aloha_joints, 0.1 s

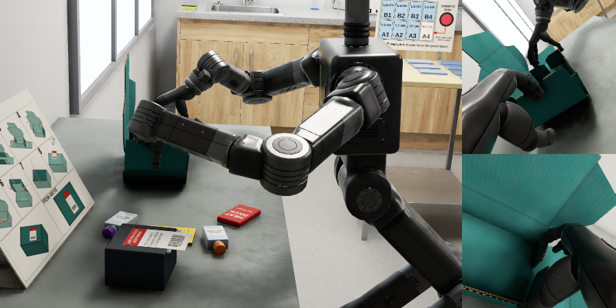R joints 59 43 -53 120 38 -83 64, 502 -131 927, 11 19 -98, 99 0 12, 96, tips 15 -19 119, 21 99 126, 5 112 123, -13 98 122, -28 97 106. L joints 67 55 -57 87 130 -68 -66, 495 189 960, 4 -44 -90, -8 90 -44, 53, tips 15 -13 124, 24 -81 126, 6 -81 125, -10 -40 66, -22 -39 59. Torso joints 251. Base. Camera 332 1827 1490, -1 -95 -30, -100 -1 4
[1.178, 0.960, -0.994, 1.513, 2.264, -1.180, -1.155, 0.55, 0.015, -0.013, 0.124, 0.024, -0.081, 0.126, 0.006, -0.081, 0.125, -0.010, -0.040, 0.066, -0.022, -0.039, 0.059, 1.034, 0.744, -0.919, 2.102, 0.664, -1.452, 1.122, 1.00, 0.015, -0.019, 0.119, 0.021, 0.099, 0.126, 0.005, 0.112, 0.123, -0.013, 0.098, 0.122, -0.028, 0.097, 0.106, 0.251, 0.000, 0.000, 0.000]

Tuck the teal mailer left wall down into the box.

[1.312, 0.881, -1.082, 1.541, 2.137, -1.188, -0.989, 0.55, 0.015, -0.013, 0.124, 0.024, -0.081, 0.126, 0.006, -0.081, 0.125, -0.010, -0.040, 0.066, -0.021, -0.040, 0.059, 1.031, 0.738, -0.922, 2.077, 0.691, -1.452, 1.112, 0.98, 0.015, -0.018, 0.120, 0.021, 0.099, 0.126, 0.004, 0.106, 0.125, -0.013, 0.099, 0.122, -0.028, 0.099, 0.105, 0.252, 0.000, 0.000, 0.000]
